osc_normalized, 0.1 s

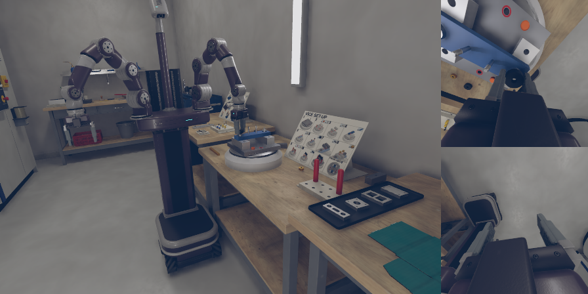R 270 -480 254, 0 0 -100, 0 -100 0, 94. L 332 312 198, -1 0 -100, 38 -93 -1, 38. Base. Camera 1553 -272 537, -89 34 -30, 37 93 -6

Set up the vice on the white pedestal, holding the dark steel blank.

[0.000, 0.000, 0.000, 0.000, 0.000, 0.000, -1.00, 0.000, 0.000, 0.000, -0.003, -0.002, -0.359, 1.00, 0.000, 0.000, 0.000]
